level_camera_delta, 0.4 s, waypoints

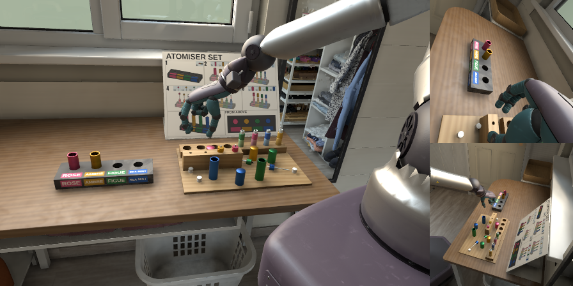R -18 327 674, -4 100 1, -96 -4 28, 38, tips 15 20 124, 23 73 125, 6 73 125, -10 40 66, -22 39 60. Camera 479, 3 47 88, 100 -7 0

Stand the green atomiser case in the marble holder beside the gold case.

R667534508500452500501t500499500i500500500m500500500r500500500l500500499
